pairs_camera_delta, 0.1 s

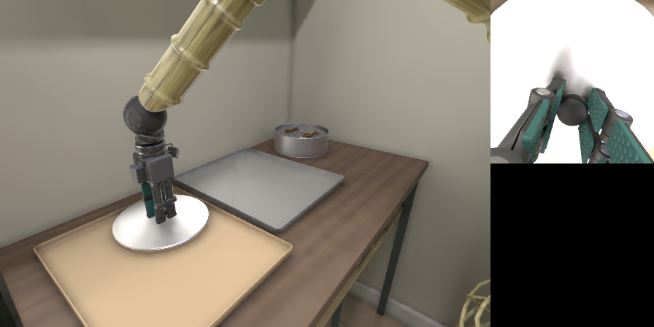R -203 112 673, 2 92 38, 75 24 -62, 27. Base. Camera 408, -1 -92 -40

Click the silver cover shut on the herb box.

position x=+2 y=-11 z=-3 rotation rx=+0.0 ry=+0.0 rz=+0.0 grip=-27 | base forward=+0 left=+0 turn_left=+0.0
